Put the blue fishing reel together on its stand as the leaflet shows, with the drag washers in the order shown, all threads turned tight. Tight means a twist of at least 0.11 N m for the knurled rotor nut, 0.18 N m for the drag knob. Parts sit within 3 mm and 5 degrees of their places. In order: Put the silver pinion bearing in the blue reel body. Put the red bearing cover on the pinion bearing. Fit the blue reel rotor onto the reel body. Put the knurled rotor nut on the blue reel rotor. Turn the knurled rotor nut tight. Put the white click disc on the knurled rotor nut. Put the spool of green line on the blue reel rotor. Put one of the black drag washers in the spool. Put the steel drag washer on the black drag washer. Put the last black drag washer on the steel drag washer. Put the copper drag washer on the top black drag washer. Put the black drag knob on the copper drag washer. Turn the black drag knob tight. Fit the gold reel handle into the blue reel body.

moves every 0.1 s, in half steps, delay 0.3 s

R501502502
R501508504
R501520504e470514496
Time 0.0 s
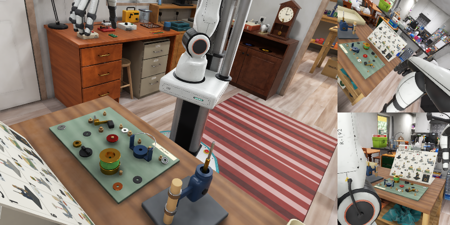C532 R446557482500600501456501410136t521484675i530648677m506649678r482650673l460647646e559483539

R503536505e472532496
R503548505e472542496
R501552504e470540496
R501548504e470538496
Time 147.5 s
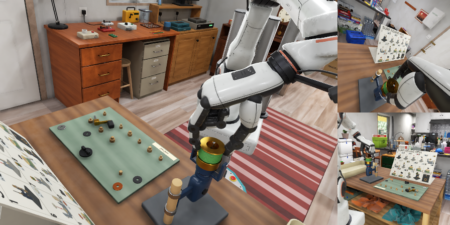C532 R535575349498600501401498510026t521534676i521598678m509564589r486561579l469559572e582500454

hold
Rt500507499i501492498
Rt500502500i500497500
Rt500499500i500501500
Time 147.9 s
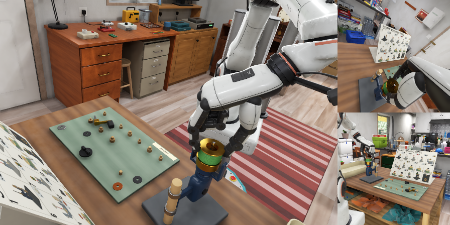C532 R535576349498600501401498510026t521534676i521598678m509564589r486561579l469559572e582500454

Rt500499500i500501500
Rt500499500i500502500
Rt500498500i500502500
Rt500495500i500506500m500499502r500499502l500499502
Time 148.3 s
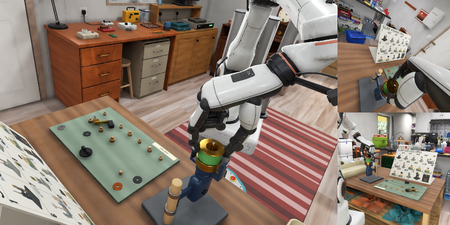C532 R535576349498600501401498510028t521532677i521600678m509564589r486561579l469559572e582500454

Rt500494500m500499508r500496504
Ri500503500m500499508r500498509l501497507
Rt501495500m499500509r500499506l501499504
Rt501495500i500499500m499500508r500500504l501498507
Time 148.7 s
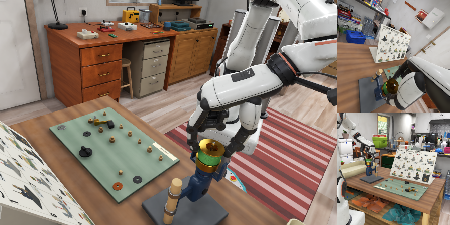C532 R535576349498600501401498510033t521530676i521604678m509563591r486560580l468559573e582500454

Rm500499507r500500503l501499506
Rt501495501m500500503
R506496502t501494501m500500502r500500503
R506488502r500500503l500500501
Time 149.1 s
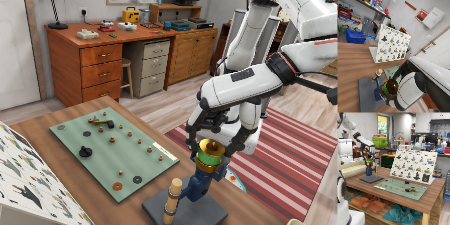C532 R535576349498600501401498510034t521528676i521606678m509562603r486558588l469556580e582500454

R506476502r500500503
R504466501t500501500
R502454501t499504500
R503450503t499505500
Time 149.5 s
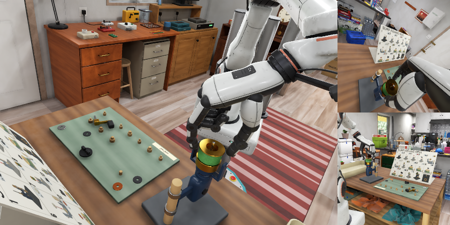C532 R536574349498600501401498510039t522523677i521605678m509562605r486557592l469556584e582500455

R503450503
R504458501
R504476501
hold
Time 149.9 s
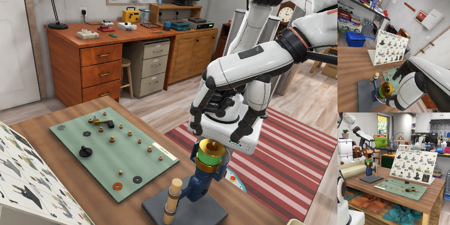C532 R535564349498600501401498511035t521527677i521605678m509562605r486558593l469556584e582500455

R504502501
hold
hold
hold
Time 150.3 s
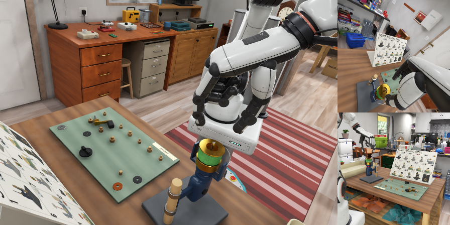C532 R535559349498600501401498510034t521528677i521605678m509562605r486558593l469556584e582500455

Rt500499500i500502500
Rt500490502i499512502
Rt500475502i499528501
Rt500466499i500531499
Rt501473498i501528496
Rt500480496
hold
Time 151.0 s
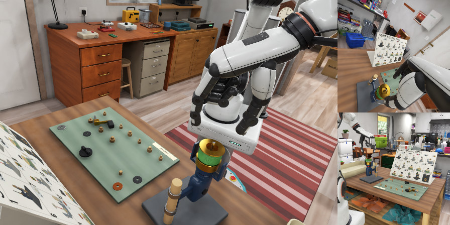C532 R535559349498600501401498510054t521516679i520620680m509562605r486558593l469556584e582500455

hold
hold
hold
hold
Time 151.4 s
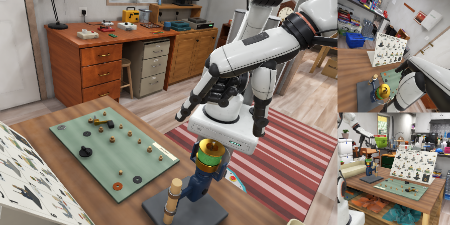C532 R535559349498600501401498510098t521486675i521648676m509562605r486558593l469556584e582500455

hold
R492502506500506500500t500506501i500499500
R480502513500512500500t500513502i500494502
R468506518500518500500t500517501i500489501
R458510524500524500500t500514500i500485501
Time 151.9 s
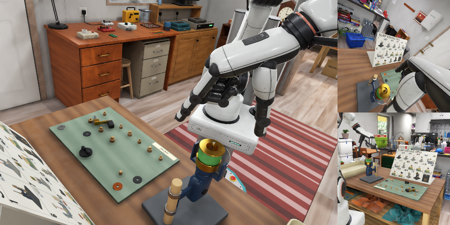C532 R535559349498600501401498511099t521484675i521648676m509562605r486558593l469556584e582500455

R453520527500530500500t500511500i500489500
R451528526500534500500t500512500i500490500
R452538524502536501500t500515500i500488500
R454544525502536501500t500513498i500489500
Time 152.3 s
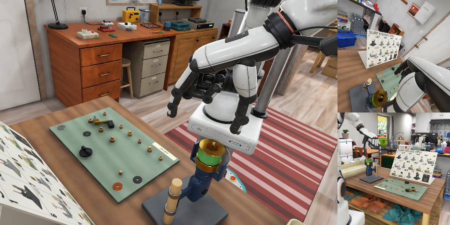C532 R527561353499600501404499526073t521503676i521633678m509562605r486558593l469556584e581500453

R458554524501536502500t500510495i500489500
R463562521499536502500t501509489i500488492
R468572518500536500500t501508484i500488487
R470578517500536500500t500503491i502489480
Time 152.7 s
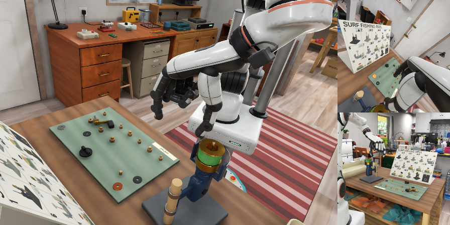C532 R516569358499600501414499551049t521520675i521619678m509562606r486558593l469556584e577502448

R475580516500536500500t501504490i502490486
R477580515500534500500t502509494i502490493
R477582515500534500500t500502498i500502501
R478582513500534500500t500505497i500498498m500500498r500500499l501500499
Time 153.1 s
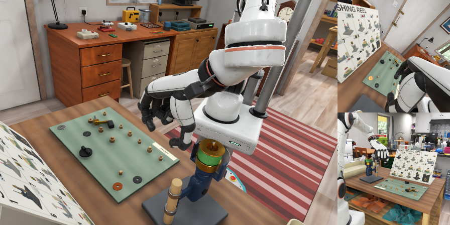C532 R508585362500600500431499573032t522529661i523602660m509562606r486558593l469556584e572506441

R482574512500528500500t500497499i501496499m500501500r500500501l501500501
R489562509500520500500t501503498m500500501
R496550507500512500500t501506500i500496501m500500501l500500501
R499538504t501506500i500498500
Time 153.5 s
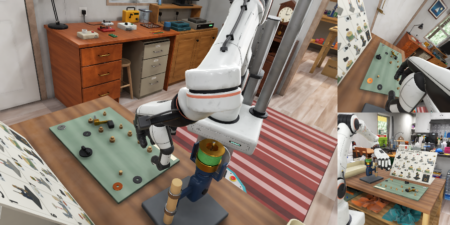C532 R503603364500600500452500588023t523535655i524597656m509562604r486558593l470556584e566511433

R503520503
Rt500500499i501497499r500500499l500500499
Rt500505498i501492497m500500496r500500496l501501497
Rt500501500i499500500m500500501r500499500l501500500
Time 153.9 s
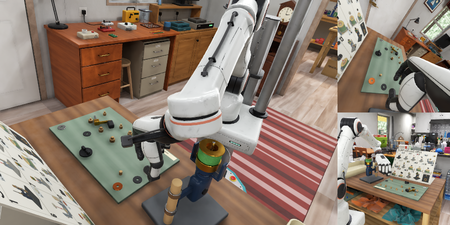C532 R501613365500600501459499591016t524540655i524592657m509562605r486558594l470555585e562515428

Ri499503501m500500501l500500501
hold
hold
R498514501
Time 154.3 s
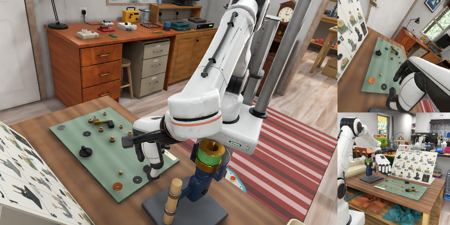C532 R501613365500600500459500591012t524542654i525589656m509562604r486557593l470556584e562515428

R494526500
R490538499
R490542497498500501500
R494542498
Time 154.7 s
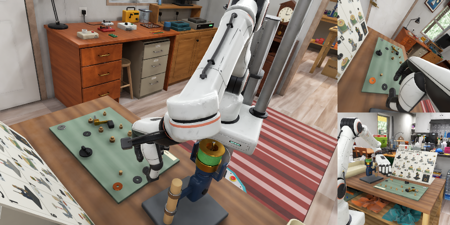C532 R500614365500600501459500591014t524541654i524592656m509562605r486557594l469556585e562515428

R498538501
R501528502
R503518503
R504510501
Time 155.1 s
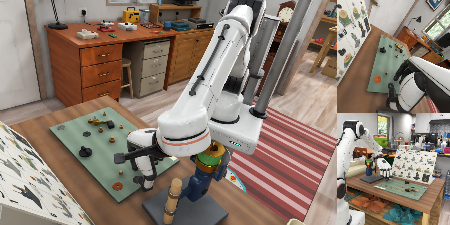C532 R498623364500600500459500591014t524541654i524592656m509562605r486557594l470556585e560518425

R504506501
hold
hold
Rt500506500i500497501
R504504501
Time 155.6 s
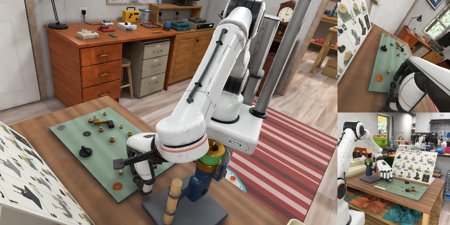C532 R498626365500600500459500591014t524541654i525592655m509562605r486557594l470556585e559519424

R504502501i500496501
Ri500496501
Rt500501500i500496501
Rt500502500i500496501
R504502501t500498500i500500501
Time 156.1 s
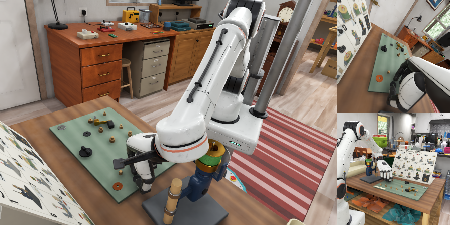C532 R498626365500600500459500591007t524547654i525589656m509562605r486557594l470556585e559519424

Rt500501499i500498499m500500499r500501499l501500499
Rt501503498i501496498m500500496r500500496l501500496
Rt501506498i501494498m500500495r500500496
Rm500500495r500500496l501501496
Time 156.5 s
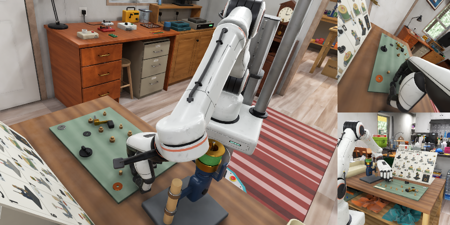C532 R498626365500600500459500591006t524547655i525587657m509562605r486557594l470556585e559519424

Rm500500495r500500496l501501496
Rm500500496r500500496
Rm500500496r499501496l500501497
Rm500500496r499501496l500501497
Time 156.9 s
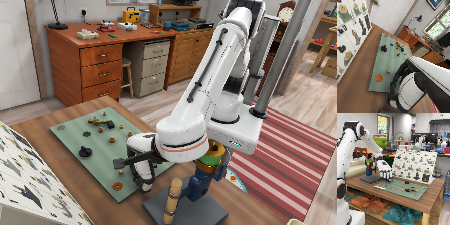C532 R498626364500600500459500591006t525547655i525586656m509562599r486557589l470556580e559519424

Rm500500496r500501496l500501497
Rm500500496r500501496l500501497
R503494503
R504484501m500502498r499502498l500501498
